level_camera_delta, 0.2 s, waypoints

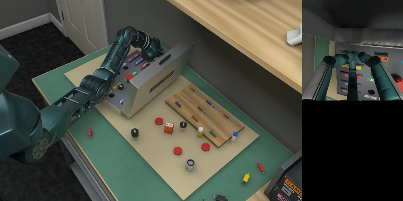R 43 952 1049, 28 96 5, -90 28 -34, 0, tips 0 -8 152, 6 4 152, -8 5 152. Base. Camera 1900, 1 75 67, 100 -1 0

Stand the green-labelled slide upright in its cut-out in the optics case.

R500505498502500502500t500508496i489494493m511493494 B500500500
